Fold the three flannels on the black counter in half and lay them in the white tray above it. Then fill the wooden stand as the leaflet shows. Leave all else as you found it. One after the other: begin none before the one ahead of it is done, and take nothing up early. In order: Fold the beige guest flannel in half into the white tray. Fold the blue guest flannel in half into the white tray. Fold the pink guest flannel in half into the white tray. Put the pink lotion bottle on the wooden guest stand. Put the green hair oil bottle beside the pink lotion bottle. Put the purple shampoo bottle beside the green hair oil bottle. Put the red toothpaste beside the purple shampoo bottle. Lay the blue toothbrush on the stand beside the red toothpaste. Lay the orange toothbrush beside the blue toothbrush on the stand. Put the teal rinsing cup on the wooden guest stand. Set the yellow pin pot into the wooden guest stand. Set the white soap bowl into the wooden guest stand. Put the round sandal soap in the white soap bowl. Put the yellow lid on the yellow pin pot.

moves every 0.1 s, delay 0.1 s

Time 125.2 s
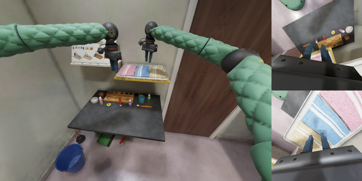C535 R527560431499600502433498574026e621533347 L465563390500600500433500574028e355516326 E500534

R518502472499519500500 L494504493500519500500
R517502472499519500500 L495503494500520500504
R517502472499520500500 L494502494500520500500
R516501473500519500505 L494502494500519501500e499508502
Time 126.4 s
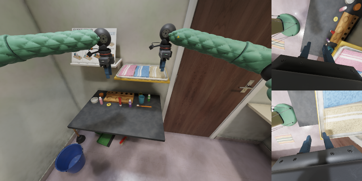C535 R546563399500600501509499600039e648535329 L456568384500600500509500600040e346524322 E500534

R514504477501519502500e517504485 L495505495502519502500
R513505481503518503500e517504484 L495505496503518503500
R511507486505518504500 L495505496505518504500
R509509489506518505500 L495506498507517505504
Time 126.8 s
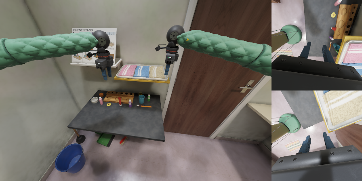C535 R552566389497600504538497592042e659536319 L454571383497600504539497592040e344527320 E500534

R509509490507517505500 L496507498507517506500
R509509491508517505503 L496507499507517506500e500502501
R509509491508517505500 L496507498508517505500
R509509491507517506500 L496507498508517505500
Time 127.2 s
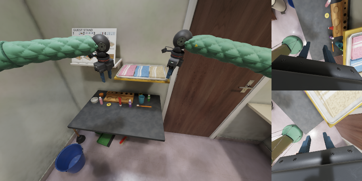C535 R556571386493598516561492579045e666540310 L452574383492598516561493579044e342528319 E500534

R509509490507517506500 L496507498508518505500
R508509491508517505500 L497506499507517506503
R508509491508517505500 L497507499507517506500
R509509492507517506503 L497507498508517505500
